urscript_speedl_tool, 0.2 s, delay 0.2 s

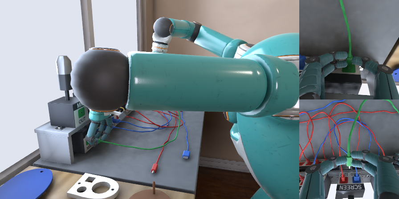R 10 191 858, -18 98 5, -27 0 -96, 7, tips 0 -13 129, 12 12 130, -12 12 131. L -168 315 629, -18 98 9, -29 3 -96, 7, tips 0 13 130, 12 -11 129, -12 -11 131. Base. Camera 346, 0 27 96, 100 1 0

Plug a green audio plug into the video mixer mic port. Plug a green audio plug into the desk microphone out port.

speedl(in_tool([0.000, 0.000, 0.000, 0.00, 0.00, 0.00]), a=5) # right
rq_move(254) # right
set_thumb([0.000, 0.000, 0.000]) # right
set_index([0.000, 0.000, 0.000]) # right
set_middle([0.000, 0.000, 0.000]) # right
speedl(in_tool([-0.025, -0.002, 0.008, 0.00, 0.00, 0.00]), a=5) # left
rq_move(255) # left
set_thumb([0.000, 0.000, 0.000]) # left
set_index([0.000, 0.000, 0.000]) # left
set_middle([0.000, 0.000, 0.000]) # left
set_base([0.000, 0.000, 0.00])
